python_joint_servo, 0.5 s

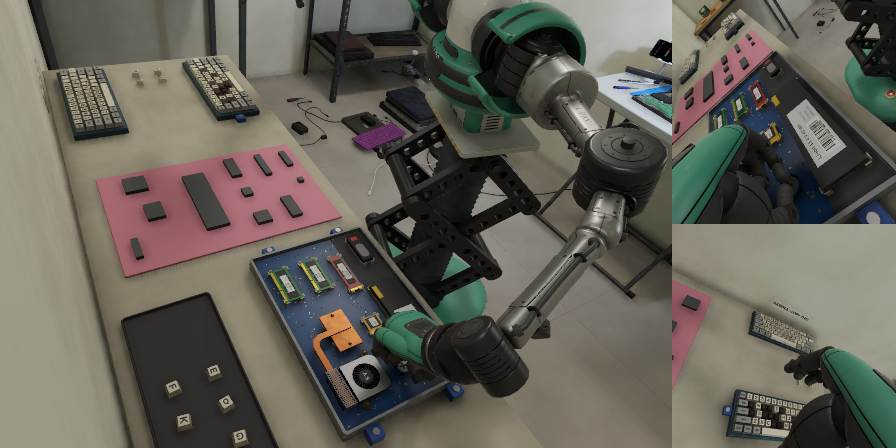R joints 108 41 -69 113 -109 99 -113, 490 -86 290, 0 0 -100, 100 0 0, 96, tips 15 -12 123, 21 106 124, 4 106 125, -13 107 122, -28 104 102. L joints 100 92 -108 59 134 -89 -113, 332 616 30, 0 0 -100, -28 96 0, 0, tips 18 -37 106, 19 -55 107, 6 -43 74, -10 -40 66, -21 -39 59. Torso joints 216. Base. Camera 568 937 620, -21 -71 -67, -98 16 14
right.servo_j([1.883, 0.710, -1.212, 1.979, -1.902, 1.733, -1.966])
right.gripper.move(0.096)
right.move_thumb(0.015, -0.012, 0.123)
right.move_index(0.021, 0.106, 0.124)
right.move_middle(0.004, 0.106, 0.125)
right.move_ring(-0.013, 0.107, 0.122)
right.move_little(-0.028, 0.104, 0.102)
left.servo_j([1.747, 1.610, -1.885, 1.023, 2.331, -1.555, -1.974])
left.gripper.move(0.000)
left.move_thumb(0.018, -0.037, 0.106)
left.move_index(0.019, -0.055, 0.107)
left.move_middle(0.006, -0.043, 0.074)
left.move_ring(-0.010, -0.040, 0.066)
left.move_little(-0.021, -0.039, 0.059)
torso.move(0.216)
base.move(0.000, 0.000, 0.000)

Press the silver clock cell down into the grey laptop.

right.servo_j([1.884, 0.702, -1.215, 1.971, -1.904, 1.734, -1.967])
left.servo_j([1.705, 1.582, -1.920, 0.989, 2.385, -1.513, -2.025])
left.move_thumb(0.018, -0.038, 0.106)
left.move_index(0.019, -0.057, 0.108)
left.move_middle(0.006, -0.044, 0.075)
left.move_ring(-0.010, -0.041, 0.066)
left.move_little(-0.021, -0.038, 0.060)
